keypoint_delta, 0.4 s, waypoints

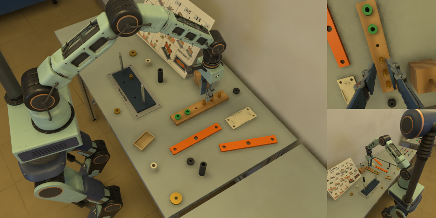R 162 1077 856, -2 100 0, -51 0 86, 28. Base. Camera 1168, -1 81 59, 100 1 0

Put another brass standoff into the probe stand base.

R499547500502500500502500500
